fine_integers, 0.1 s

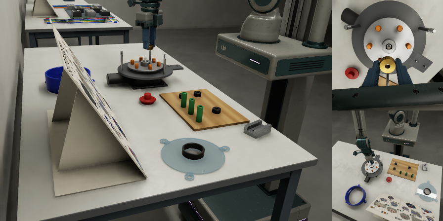R 473 -113 154, 0 1 -100, -82 -57 0, 30. Base. Camera 897 981 431, -38 -82 -42, -92 40 4
47344,-11257,15427,-27785,14486,91,3039,0,0,0

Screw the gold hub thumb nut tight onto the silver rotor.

48065,-12811,13231,-28044,14171,56,100,1,-1,3
